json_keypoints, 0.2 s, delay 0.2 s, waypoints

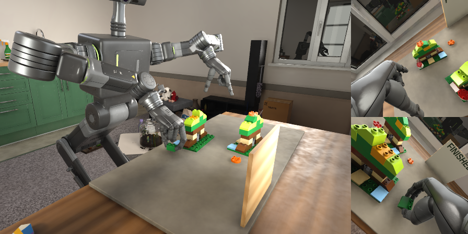R 451 -132 788, 0 -1 -100, 98 21 0, 26, tips 15 27 124, 23 68 125, 5 67 125, -10 44 56, -22 42 51. L 461 172 924, 0 0 -100, -100 -7 0, 71, tips 15 12 123, 15 -104 124, 7 -44 74, -10 -40 66, -21 -40 59. Base. Camera 880 -691 1117, -57 76 -31, 80 60 1
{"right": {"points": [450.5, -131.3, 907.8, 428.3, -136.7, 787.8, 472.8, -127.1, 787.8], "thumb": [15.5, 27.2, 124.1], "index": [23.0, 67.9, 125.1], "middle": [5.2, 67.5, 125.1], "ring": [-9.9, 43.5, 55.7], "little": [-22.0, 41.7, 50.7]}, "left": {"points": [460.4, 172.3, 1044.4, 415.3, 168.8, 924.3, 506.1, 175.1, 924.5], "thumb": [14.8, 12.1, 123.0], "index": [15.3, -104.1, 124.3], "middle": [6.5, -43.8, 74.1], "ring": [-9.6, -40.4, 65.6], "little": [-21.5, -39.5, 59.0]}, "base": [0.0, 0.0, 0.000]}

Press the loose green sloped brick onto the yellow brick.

{"right": {"points": [450.7, -124.2, 952.3, 438.9, -135.1, 832.4, 462.7, -114.8, 832.3], "thumb": [18.3, 57.9, 112.1], "index": [21.4, 52.3, 120.6], "middle": [5.5, 51.8, 118.9], "ring": [-10.0, 43.7, 55.5], "little": [-21.7, 41.7, 50.7]}, "left": {"points": [460.1, 172.5, 1044.7, 415.3, 169.1, 924.5, 505.6, 175.4, 924.8], "thumb": [14.8, 11.7, 123.1], "index": [15.2, -105.7, 124.0], "middle": [6.5, -43.8, 74.0], "ring": [-9.6, -39.9, 65.1], "little": [-21.3, -39.5, 58.7]}, "base": [0.0, -0.1, 0.000]}
